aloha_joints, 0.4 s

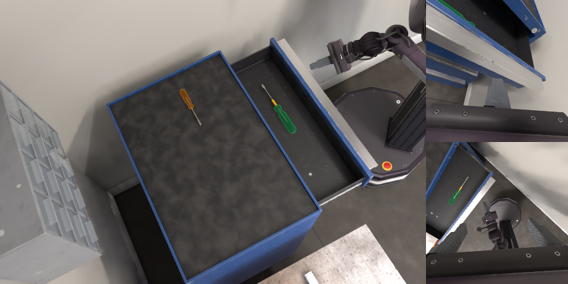R joints 152 -14 -122 65 -84 73 154, 438 73 1329, 0 0 -100, 0 -100 0, 110. L joints -30 10 -44 122 66 -19 -147, 380 159 914, 81 30 -50, 57 -57 59, 0. Torso joints 802. Camera 357 1026 2159, 21 -35 -91, -94 -31 -10
[-0.532, 0.168, -0.761, 2.132, 1.157, -0.323, -2.569, 0.00, 2.647, -0.245, -2.126, 1.135, -1.469, 1.273, 2.683, 1.00, 0.802]

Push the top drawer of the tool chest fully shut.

[-0.527, 0.174, -0.750, 2.130, 1.149, -0.334, -2.561, 0.00, 2.647, -0.246, -2.126, 1.134, -1.469, 1.273, 2.683, 1.00, 0.802]
